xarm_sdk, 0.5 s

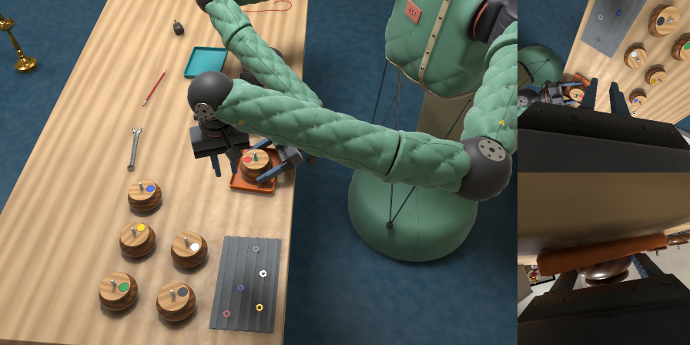R 751 31 24, 88 -23 -42, 26 97 0, 89. L 900 177 261, 0 0 -100, 93 -37 0, 23. Camera 1167 835 1099, -29 -56 -77, -84 54 -7
right.set_servo_cartesian([750.7, 30.8, 23.7, 179.7, 65.1, 164.7])
right.set_gripper_position(685)
left.set_servo_cartesian([899.6, 177.2, 261.0, -179.8, 0.2, 68.5])
left.set_gripper_position(177)

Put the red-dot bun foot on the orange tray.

right.set_servo_cartesian([749.9, 30.9, 31.3, 179.6, 65.0, 164.7])
right.set_gripper_position(786)
left.set_servo_cartesian([899.8, 177.2, 260.8, -179.8, 0.2, 68.5])
